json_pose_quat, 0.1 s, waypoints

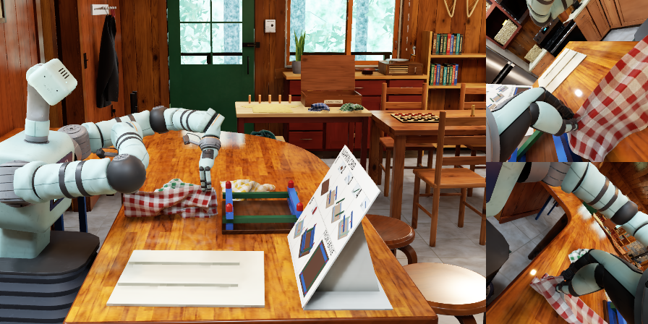R 315 67 1103, 0 0 -100, 2 100 0, 0, tips 12 31 106, 19 42 105, 2 41 106. L 533 67 1102, 0 1 -100, -3 100 1, 0, tips 12 -31 105, 17 -43 106, 2 -42 105. Base. Camera 695 -1695 1626, -3 97 -24, 100 3 0
{"right": {"position": [0.315, 0.067, 1.103], "rotation": [0.002, -0.009, -1.000, -0.002], "gripper": 0.000, "thumb": [0.012, 0.031, 0.106], "index": [0.019, 0.042, 0.105], "middle": [0.002, 0.041, 0.106]}, "left": {"position": [0.533, 0.067, 1.102], "rotation": [0.001, 0.015, -1.000, -0.006], "gripper": 0.000, "thumb": [0.012, -0.031, 0.105], "index": [0.017, -0.043, 0.106], "middle": [0.002, -0.042, 0.105]}, "base": [0.000, 0.000, 0.000]}

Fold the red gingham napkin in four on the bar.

{"right": {"position": [0.314, 0.031, 1.077], "rotation": [-0.001, -0.017, -1.000, 0.000], "thumb": [0.016, 0.063, 0.090], "index": [0.015, 0.021, 0.095], "middle": [0.005, 0.030, 0.099]}, "left": {"position": [0.533, 0.031, 1.076], "rotation": [0.000, 0.020, -1.000, 0.000], "thumb": [0.016, -0.062, 0.090], "index": [0.016, -0.023, 0.095], "middle": [0.005, -0.031, 0.100]}}
